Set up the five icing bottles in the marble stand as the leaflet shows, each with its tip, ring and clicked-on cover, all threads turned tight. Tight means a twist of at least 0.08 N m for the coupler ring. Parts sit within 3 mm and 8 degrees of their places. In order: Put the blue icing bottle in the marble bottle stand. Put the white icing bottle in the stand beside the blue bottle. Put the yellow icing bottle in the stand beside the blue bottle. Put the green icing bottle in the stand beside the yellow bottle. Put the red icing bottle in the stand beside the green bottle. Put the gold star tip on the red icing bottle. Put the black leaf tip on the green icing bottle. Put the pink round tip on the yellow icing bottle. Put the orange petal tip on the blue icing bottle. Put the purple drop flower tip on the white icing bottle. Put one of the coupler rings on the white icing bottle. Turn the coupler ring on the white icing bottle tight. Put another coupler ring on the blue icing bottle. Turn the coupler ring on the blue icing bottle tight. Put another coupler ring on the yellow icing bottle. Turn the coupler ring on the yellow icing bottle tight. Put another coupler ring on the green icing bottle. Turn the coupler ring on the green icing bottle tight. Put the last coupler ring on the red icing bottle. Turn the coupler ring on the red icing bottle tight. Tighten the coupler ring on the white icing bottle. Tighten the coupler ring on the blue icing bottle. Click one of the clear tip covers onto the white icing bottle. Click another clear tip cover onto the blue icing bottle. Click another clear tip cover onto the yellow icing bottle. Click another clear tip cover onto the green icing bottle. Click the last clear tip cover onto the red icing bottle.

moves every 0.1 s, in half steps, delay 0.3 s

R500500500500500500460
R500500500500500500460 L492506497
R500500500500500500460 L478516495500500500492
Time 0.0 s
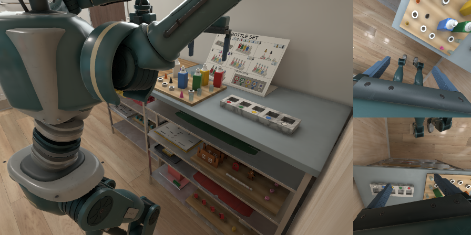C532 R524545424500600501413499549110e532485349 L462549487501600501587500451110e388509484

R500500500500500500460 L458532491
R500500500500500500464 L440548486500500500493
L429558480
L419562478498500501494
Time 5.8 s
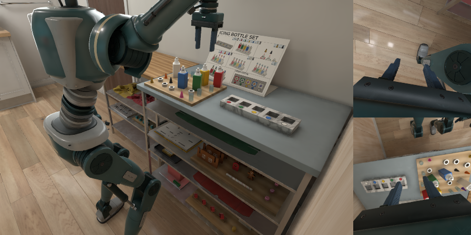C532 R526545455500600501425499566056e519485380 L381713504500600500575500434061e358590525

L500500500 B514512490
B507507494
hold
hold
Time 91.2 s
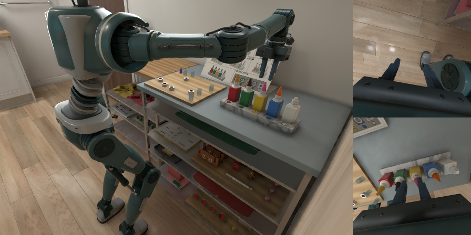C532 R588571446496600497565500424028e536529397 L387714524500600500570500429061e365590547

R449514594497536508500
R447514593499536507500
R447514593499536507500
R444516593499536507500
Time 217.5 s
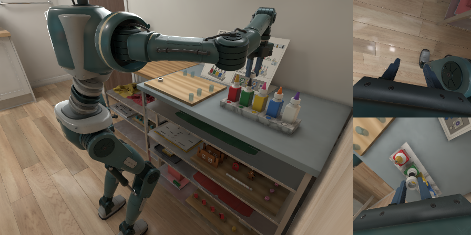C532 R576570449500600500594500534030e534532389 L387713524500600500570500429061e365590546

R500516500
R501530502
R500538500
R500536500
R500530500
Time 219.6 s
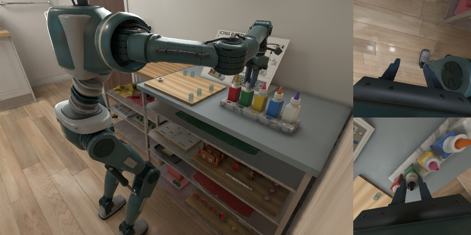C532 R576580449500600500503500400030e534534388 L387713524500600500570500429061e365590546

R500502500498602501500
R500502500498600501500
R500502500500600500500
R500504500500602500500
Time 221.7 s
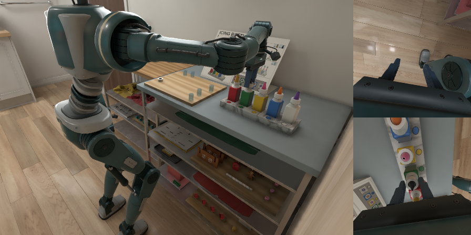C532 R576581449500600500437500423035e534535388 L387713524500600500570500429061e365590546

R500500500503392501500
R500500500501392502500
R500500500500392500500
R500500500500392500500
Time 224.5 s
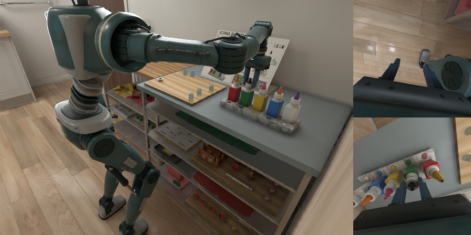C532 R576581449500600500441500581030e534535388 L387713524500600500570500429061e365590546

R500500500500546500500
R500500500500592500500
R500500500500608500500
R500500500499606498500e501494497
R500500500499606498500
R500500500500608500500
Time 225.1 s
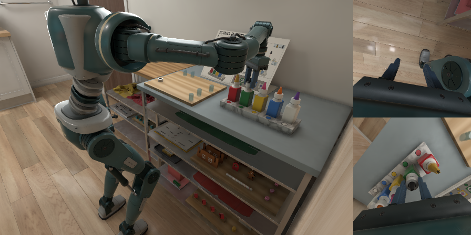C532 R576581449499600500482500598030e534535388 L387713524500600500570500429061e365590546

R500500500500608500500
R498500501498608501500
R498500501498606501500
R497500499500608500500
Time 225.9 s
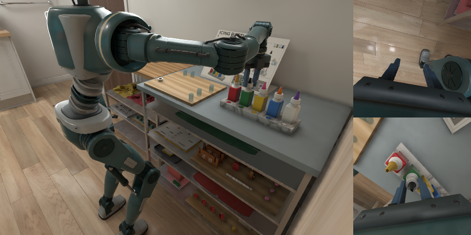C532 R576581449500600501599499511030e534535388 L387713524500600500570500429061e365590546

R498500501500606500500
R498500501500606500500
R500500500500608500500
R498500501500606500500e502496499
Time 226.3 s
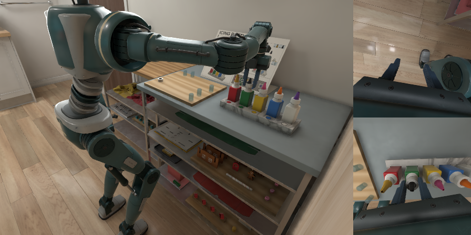C532 R576581449500600500576500435030e534535388 L387714524500600500570500429061e365590546

R500500500500608500500
R500500500500608500500
R500500500500608500500
R498500501500608500500
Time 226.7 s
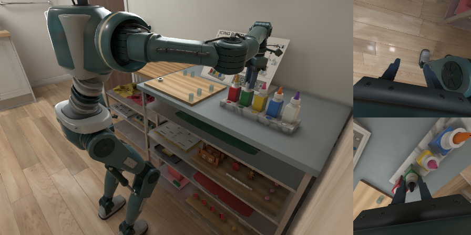C532 R576581449500600500494500400030e534535388 L387714524500600500570500429061e365590546

R498500501500606500500
R500500500498608501500
R500500500498608501500e503492501
R500500500500604500500
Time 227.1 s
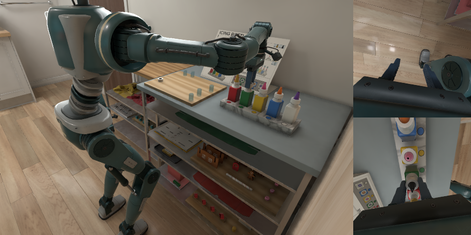C532 R576582449500600501430500429030e534535388 L387713524500600500570500429061e365590546

R499500498500582500500
R497500499501554502510
R498500501499526503505
R500500500498510501500
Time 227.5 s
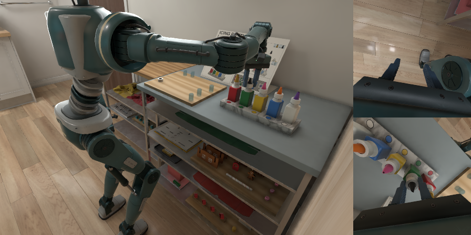C532 R576582449500600500400500500030e534534388 L387714524500600500570500429061e365590546

R500500500500502500500
R500500500
hold
hold
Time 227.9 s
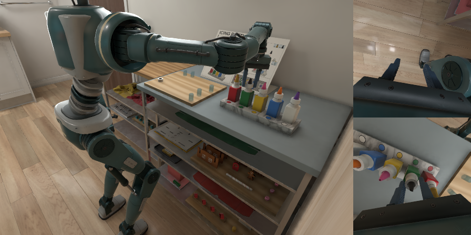C532 R576582449500600500402500518035e534535388 L387714524500600500570500429061e365590546

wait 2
R500500500500454500500
R500500500500408500500
R500500500500394500500
R500500500500394500500
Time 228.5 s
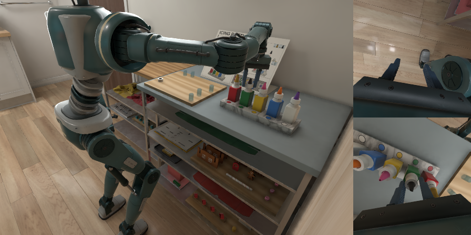C532 R576582449499600500401499513035e534535388 L387713524500600500570500429061e365590546

R500500500501394502500
R500500500501392502500
R500500500500394500500
R500500500500394500500e501492497
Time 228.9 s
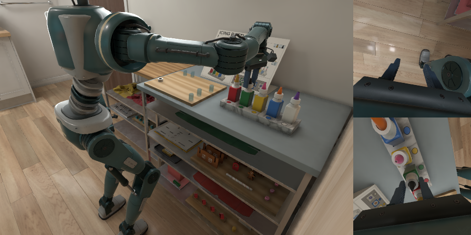C532 R576582449500600500422500437035e534535388 L387713524500600500570500429061e365590546

R500500500500394500500
R502500499503392501500
R500500500501392502500
R500500500500394500500
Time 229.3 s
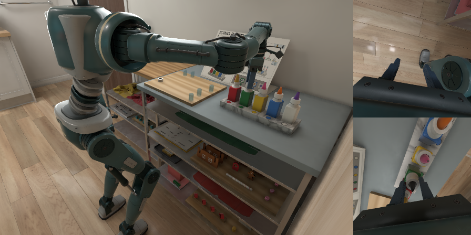C532 R576582449500600500493500400035e534535388 L387713524500600500570500429061e365590546

R500500500502392499500
R500500500501392502500
R500500500501394502500
R500500500500394500500
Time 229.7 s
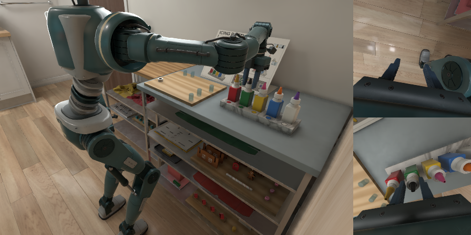C532 R576582449500600500568500427035e534535388 L387714524500600500570500429061e365590546

R499500498500394500500
R500500500501392502500e501494497
R500500500501390502500
R500500500500394500500
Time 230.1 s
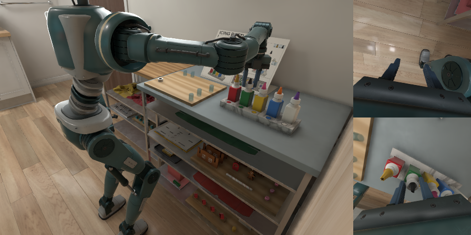C532 R576582449500600500600500500035e534535388 L387714524500600500570500429061e365590546

R500500500500394500500
R500500500501392502500
R500500500501392502500
R500500500501394502500
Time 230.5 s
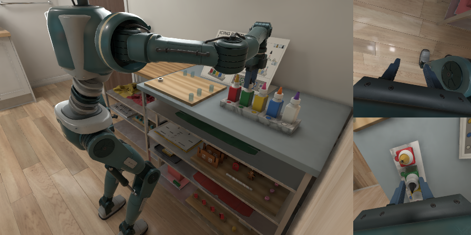C532 R576582449500600500568500573035e534535388 L387714524500600500570500429061e365590546

R500500500500392500500
R500500500500398500500
R500500500501420502500e501492497
R500500500501446502500
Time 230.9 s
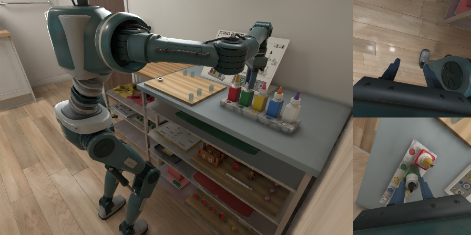C532 R576582449499600500492500600035e534535388 L387713524500600500570500429061e365590546

R500500500500474500500
hold
R500500500500498500500
R500500500500500500488
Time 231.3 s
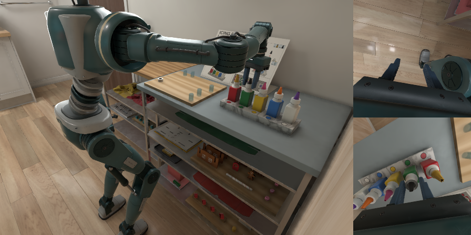C532 R576582449499600500443499582035e534534388 L387713524500600500570500429061e365590546

hold
hold
hold
hold
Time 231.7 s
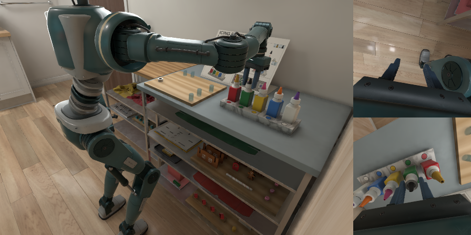C532 R576582449499600500441500581031e534534388 L387714524500600500570500429061e365590546

hold
R500500500500546500500
R500502500500592500500
R500502500499606498500
R500502500499606498500
R500502500500608500500
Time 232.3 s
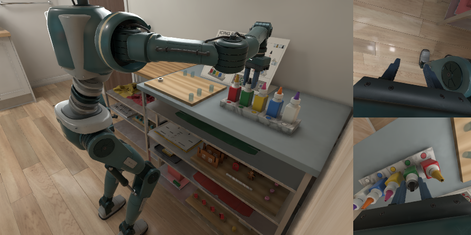C532 R576582449499600500463500593031e534534388 L387714524500600500570500429061e365590546

R500502500500608500500
R500502500498606501500
R500502500498608501500
R499502498498608501500e502494499
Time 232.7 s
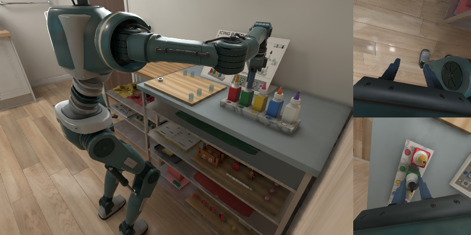C532 R576582449500600501533499594031e533535388 L387714524500600500570500429061e365590546

R497502499498606501500
R497502499498608501500
R498500501498608501500
R498500501500606500500
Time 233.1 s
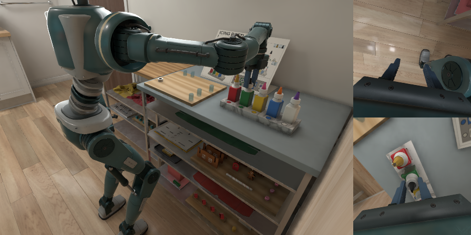C532 R576582449500600501591500541031e534535388 L387714524500600500570500429061e365590546

R500500500500606500500
R500500500501608502500
R500500500500608500500
R498500501500606500500e503494501
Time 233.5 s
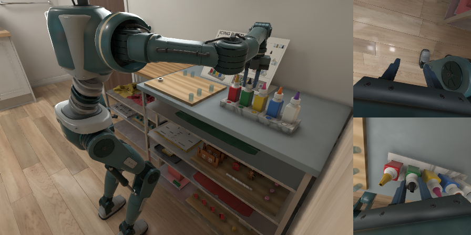C532 R576582449500600500592500461031e534535388 L387713524500600500570500429061e365590546

R498500501500608500500
R500500500500606500500
R500500500500606500500
R500500500500608500500
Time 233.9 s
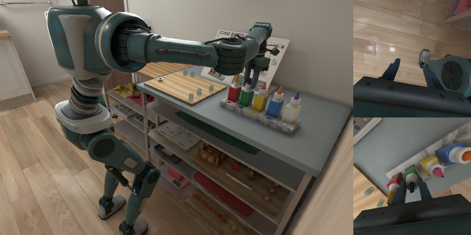C532 R576582449500600500534500406031e534535388 L387713524500600500570500429061e365590546

R498500501498608501500
R498500501498606501500
R500502500500606500500
R500502500500608500500e502492499
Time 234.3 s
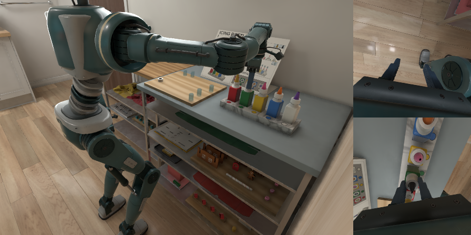C532 R576582449500600501454500411031e533535388 L387713524500600500570500429061e365590546

R500502500498604501500
R500502500498580501500
R497502499500554500510
R497500499501528502505
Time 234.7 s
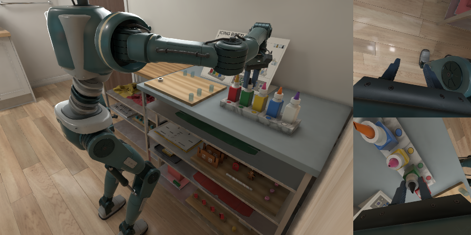C532 R576582449500600501404500473031e534535388 L387713524500600500570500429061e365590546

hold
hold
hold
hold
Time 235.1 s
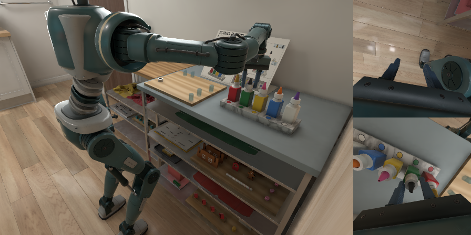C532 R576582449500600501402500518035e533535388 L387714524500600500570500429061e365590546

hold
R500500500500454500500
R500500500500410500500
R500502500500394500500
R500502500500394500500
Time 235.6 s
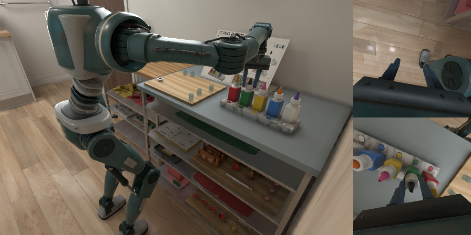C532 R576582449499600501401499513036e534535388 L387713524500600500570500429061e365590546

R500500500500392500500
R500500500501392502500
R500500500501392502500
R500500500502392499500
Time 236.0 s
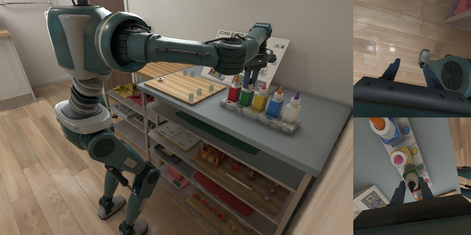C532 R576582449500600500422500438036e534535388 L387713524500600500570500429061e365590546

R500500500502394499500e501494497
R502500499500394500500
R500498500500394500500
R500500500501392502500
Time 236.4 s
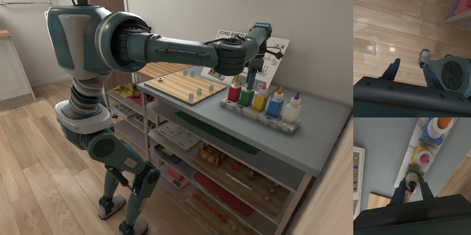C532 R576582449500600500493500400036e534536388 L387714524500600500570500429061e365590546

R500500500501392502500
R500500500500394500500
R500500500500394500500
R500500500501392502500
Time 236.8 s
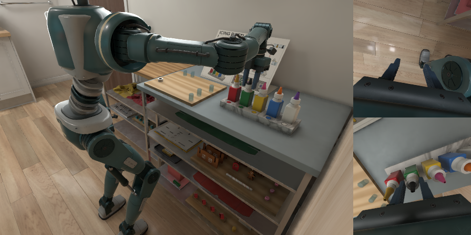C532 R576582449499600500568501426036e534535388 L387713524500600500570500429061e365590546

R500500500501392502500e501492497
R500500500502392499500
R500500500502392499500
R500500500501394502500
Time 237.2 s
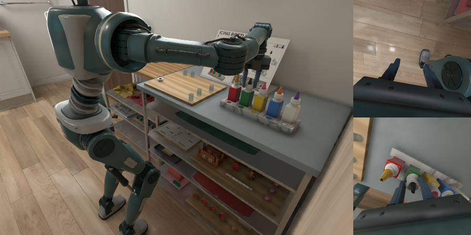C532 R576582449499600500600501499036e534535388 L387713524500600500570500429061e365590546

R500500500501394502500
R500500500500392500500
R500500500500394500500
R500500500500392500500
